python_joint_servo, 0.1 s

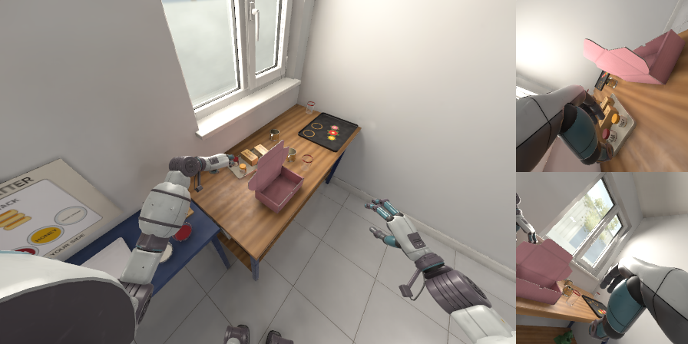R joints -27 49 9 123 -12 5 52, 488 -346 219, 70 26 -67, 60 31 74, 74, tips 21 11 153, 30 105 155, 6 105 154. L joints 16 21 3 105 46 -56 -59, 690 302 151, 51 11 -85, -59 77 -26, 54, tips 22 -21 153, 30 -95 154, 6 -95 155. Torso joints 555. Base. Head 11 48. Camera 124 15 803, 65 12 -75, 18 -98 0
right.servo_j([-0.479, 0.850, 0.162, 2.150, -0.214, 0.084, 0.910])
right.gripper.move(0.074)
right.move_thumb(0.021, 0.011, 0.153)
right.move_index(0.030, 0.105, 0.155)
right.move_middle(0.006, 0.105, 0.154)
left.servo_j([0.275, 0.373, 0.048, 1.826, 0.802, -0.985, -1.024])
left.gripper.move(0.054)
left.move_thumb(0.022, -0.021, 0.153)
left.move_index(0.030, -0.095, 0.154)
left.move_middle(0.006, -0.095, 0.155)
torso.move(0.555)
base.move(0.000, 0.000, 0.000)
head.move(0.184, 0.844)

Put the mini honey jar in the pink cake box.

right.servo_j([-0.480, 0.851, 0.163, 2.150, -0.213, 0.086, 0.910])
right.move_middle(0.006, 0.105, 0.155)
left.servo_j([0.387, 0.394, -0.068, 1.712, 0.805, -1.019, -1.126])
left.move_middle(0.006, -0.094, 0.154)
